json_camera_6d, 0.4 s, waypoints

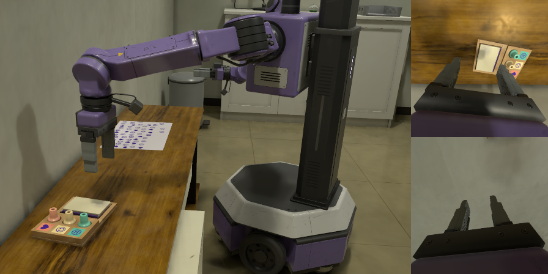R -42 -297 1887, -100 -3 -1, 0 34 -94, 44. L -244 52 948, -4 94 34, -23 32 -92, 77. Base. Camera 502, 3 -94 -34
{"right": {"position": [-0.042, -0.297, 1.887], "rotation": [-0.034, 0.939, 0.341, -0.001, 0.341, -0.940], "gripper": 0.044}, "left": {"position": [-0.244, 0.052, 0.948], "rotation": [0.973, 0.111, -0.200, -0.226, 0.319, -0.921], "gripper": 0.077}, "base": [0.000, 0.000, 0.000]}

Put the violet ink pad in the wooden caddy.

{"right": {"position": [-0.042, -0.297, 1.886], "rotation": [-0.033, 0.939, 0.341, -0.001, 0.341, -0.940], "gripper": 0.044}, "left": {"position": [-0.236, 0.043, 0.952], "rotation": [0.973, 0.107, -0.203, -0.227, 0.325, -0.918], "gripper": 0.077}, "base": [0.000, 0.000, 0.000]}
